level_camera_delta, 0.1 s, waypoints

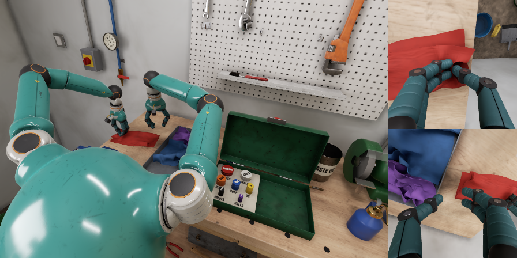R -147 534 840, 4 99 10, -99 5 -10, 33, tips 0 -26 146, 12 25 147, -12 24 147. L -362 641 905, -2 100 1, -90 -3 44, 0, tips 0 8 143, 12 -8 145, -12 -8 145. Base. Camera 665, 3 55 83, 100 -5 0

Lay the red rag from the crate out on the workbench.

R491508507498510502499t500501500i500499500m500499500 L500500500501500499514t500509503i500492502m500492502 B500500500
